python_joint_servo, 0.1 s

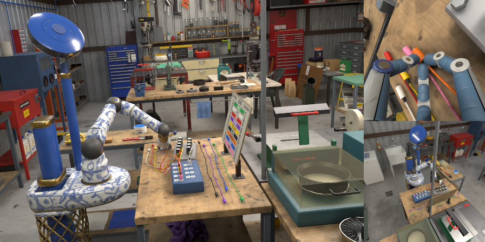R joints 102 -59 120 109 109 77 51, 417 428 914, -4 71 -70, 8 -70 -71, 7, tips 0 -18 147, 13 0 143, -3 0 140. Torso joints 542. Base. Camera 471 -1662 1685, 3 96 -27, 100 -6 -7
arm.servo_j([1.781, -1.027, 2.089, 1.899, 1.899, 1.352, 0.898])
arm.gripper.move(0.007)
arm.move_thumb(0.000, -0.018, 0.147)
arm.move_index(0.013, 0.000, 0.143)
arm.move_middle(-0.003, 0.000, 0.140)
torso.move(0.542)
base.move(0.000, 0.000, 0.000)

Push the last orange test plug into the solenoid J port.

arm.servo_j([1.672, -1.002, 1.986, 1.913, 1.821, 1.267, 0.863])
arm.gripper.move(0.006)
arm.move_thumb(0.000, -0.017, 0.146)
arm.move_index(-0.001, 0.000, 0.137)
arm.move_middle(0.013, -0.003, 0.128)
